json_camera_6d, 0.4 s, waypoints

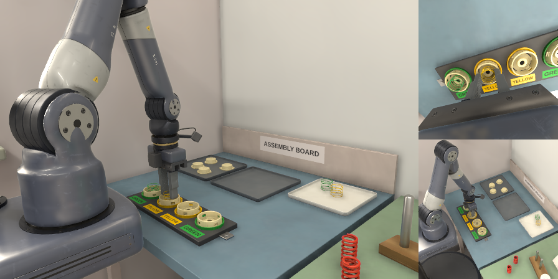R -105 136 852, 4 97 23, 65 15 -74, 31. Base. Camera 365, -4 -97 -23
{"arm": {"position": [-0.105, 0.136, 0.852], "rotation": [0.757, -0.180, 0.628, 0.653, 0.148, -0.743], "gripper": 0.031}, "base": [0.000, 0.000, 0.000]}

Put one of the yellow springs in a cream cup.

{"arm": {"position": [-0.105, 0.136, 0.852], "rotation": [0.757, -0.180, 0.629, 0.653, 0.149, -0.743], "gripper": 0.041}, "base": [0.000, 0.000, 0.000]}
